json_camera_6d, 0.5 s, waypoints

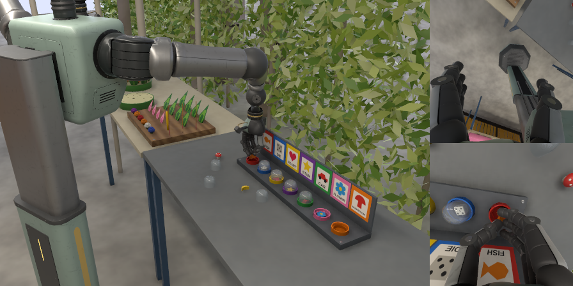R 154 33 1594, 0 90 43, -64 -34 69, 0, tips 0 -7 144, 23 3 146, 0 10 148, -23 2 146. L -489 -344 1500, 2 91 42, 83 22 -52, 126, tips 0 76 145, 23 -74 147, 0 -74 147, -23 -74 147. Base. Camera 780, -2 -90 -43
{"right": {"position": [0.154, 0.033, 1.594], "rotation": [-0.768, 0.277, -0.577, -0.640, -0.335, 0.691], "gripper": 0.000, "thumb": [0.000, -0.007, 0.144], "index": [0.023, 0.003, 0.146], "middle": [0.000, 0.010, 0.148], "ring": [-0.023, 0.002, 0.146]}, "left": {"position": [-0.489, -0.344, 1.500], "rotation": [0.559, -0.358, 0.748, 0.829, 0.216, -0.516], "gripper": 0.126, "thumb": [0.000, 0.076, 0.145], "index": [0.023, -0.074, 0.147], "middle": [0.000, -0.074, 0.147], "ring": [-0.023, -0.074, 0.147]}, "base": [0.000, 0.000, 0.000]}

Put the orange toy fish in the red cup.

{"right": {"position": [0.154, 0.047, 1.600], "rotation": [-0.768, 0.276, -0.578, -0.640, -0.335, 0.691], "gripper": 0.000, "thumb": [0.000, -0.009, 0.144], "index": [0.023, 0.008, 0.146], "middle": [0.000, 0.010, 0.146], "ring": [-0.023, 0.008, 0.146]}, "left": {"position": [-0.489, -0.344, 1.500], "rotation": [0.559, -0.358, 0.748, 0.829, 0.216, -0.516], "gripper": 0.126, "thumb": [0.000, 0.076, 0.145], "index": [0.023, -0.074, 0.147], "middle": [0.000, -0.074, 0.147], "ring": [-0.023, -0.074, 0.147]}, "base": [0.000, 0.000, 0.000]}
